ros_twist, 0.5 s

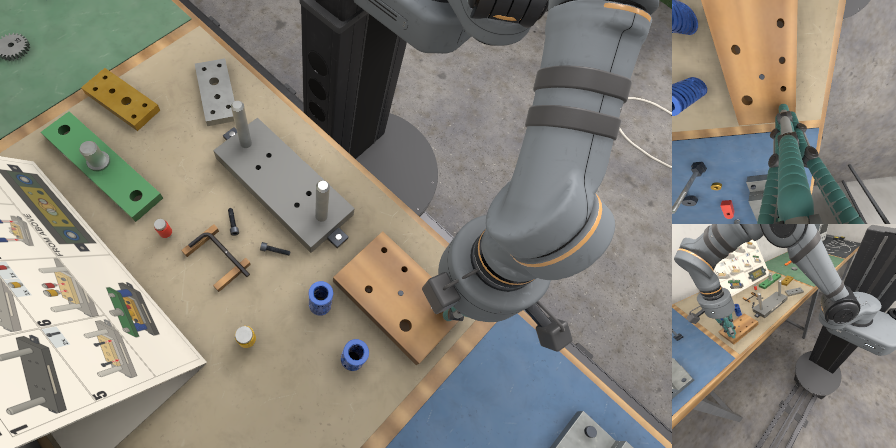R 432 -409 921, 0 1 -100, -63 78 1, 6. Base. Camera 408 -648 1564, -24 31 -92, 71 70 5

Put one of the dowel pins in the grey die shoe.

twist: {linear: {x: -0.032, y: 0.016, z: 0.070}, angular: {x: -0.07, y: -0.04, z: 0.00}}
gripper: {position: 0.000}
cmd_vel: {linear: {x: 0.000, y: 0.000}, angular: {z: 0.000}}
